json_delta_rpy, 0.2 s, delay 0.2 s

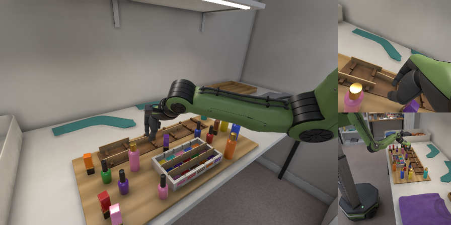R 509 -391 98, 18 6 -98, 64 -77 7, 6, tips 15 32 125, 15 62 126, 7 44 74, -10 40 66. Base. Camera 342 32 418, 20 -87 -45, -97 -24 3

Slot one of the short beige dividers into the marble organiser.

{"arm": {"position": {"x": 38.0, "y": 1.0, "z": -9.2}, "rotation": {"roll": 1.2, "pitch": -0.9, "yaw": 0.7}}}
